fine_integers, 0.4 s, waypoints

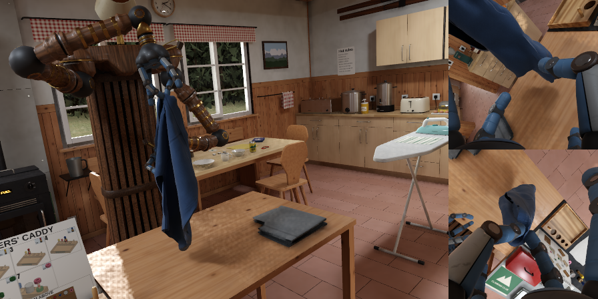R 691 -82 1469, 24 8 -97, 10 -99 -6, 0, tips 0 -9 178, 116 0 177, 3 11 177, -116 0 177. L 491 -31 1140, 88 -35 -31, -37 -93 0, 69, tips 0 45 179, 145 0 159, 0 -44 178, -146 0 158. Base. Camera 1796 -564 1481, -82 53 -20, 56 82 -10
69082,-8192,146879,-30442,-1345,-3752,21,0,-861,17791,11563,2,17716,326,1120,17734,-11558,3,17680,49121,-3106,114029,23366,-4560,16929,6949,0,4486,17850,14494,3,15861,25,-4423,17850,-14571,5,15771,0,0,0

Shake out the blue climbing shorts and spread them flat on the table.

69052,-8189,146972,-30443,-1348,-3771,0,0,2108,15431,11554,2,17723,-13,-2961,14233,-11543,2,17652,49096,-3118,114039,23367,-4563,16929,6996,0,4504,17856,14645,3,15754,25,-4455,17860,-14627,5,15700,0,-1,0
